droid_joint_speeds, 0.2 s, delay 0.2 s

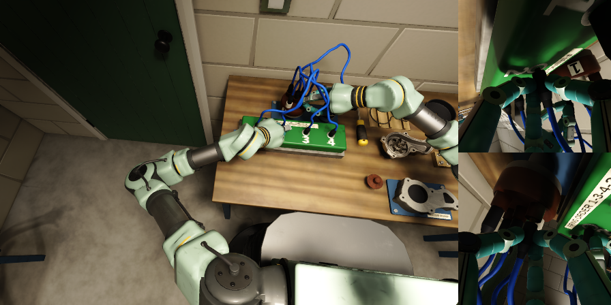R joints 67 28 -68 93 -116 61 64, 584 27 140, 26 72 -64, -92 38 5, 6, tips 0 -22 143, 6 2 147, -3 3 146. L joints 45 46 -57 128 -157 72 103, 495 91 98, 54 -53 -65, 66 75 -6, 6, tips 0 22 143, 6 -2 147, -3 -3 146. Torso joints 394. Base. Camera 111 225 796, 38 5 -93, 11 -99 -1

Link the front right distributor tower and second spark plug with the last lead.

[-0.06, -0.02, -0.01, -0.07, 0.01, -0.05, -0.07, 0.63, 0.000, 0.000, 0.000, 0.000, 0.000, 0.000, 0.000, 0.000, 0.000, -0.08, -0.03, -0.01, -0.08, -0.02, -0.09, -0.02, 0.63, 0.000, 0.000, 0.000, 0.000, 0.000, 0.000, 0.000, 0.000, 0.000, -0.001, 0.000, 0.000, 0.00]
